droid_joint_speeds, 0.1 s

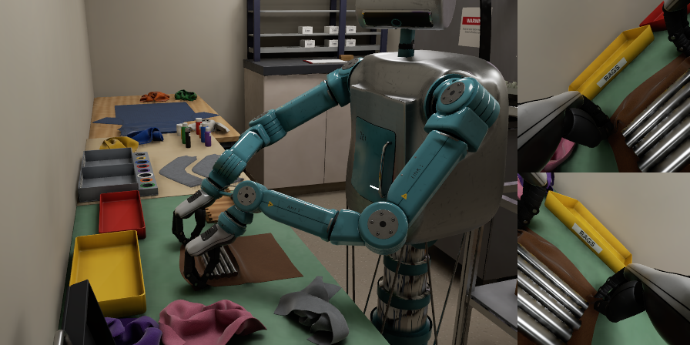R joints 62 24 -77 83 24 -65 67, 585 -104 15, 5 0 -100, 100 -1 5, 0, tips 17 43 122, 23 55 125, 4 51 123. L joints 44 14 -45 81 10 -72 42, 587 106 15, 2 0 -100, -100 1 -2, 0, tips 15 -49 121, 22 -53 125, 4 -51 123. Torso joints 339. Base. Camera 749 1102 589, -27 -91 -31, -96 28 0

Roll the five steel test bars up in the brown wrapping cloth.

[0.00, 0.00, 0.00, 0.02, -0.01, -0.01, 0.01, 1.00, 0.000, 0.000, 0.000, 0.000, 0.000, 0.000, 0.000, 0.000, 0.000, 0.34, -0.22, 0.10, -0.60, 0.48, -0.31, -0.34, 1.00, -0.012, 0.054, 0.023, 0.009, -0.024, 0.015, -0.003, -0.019, 0.010, 0.000, 0.000, 0.000, 0.00]
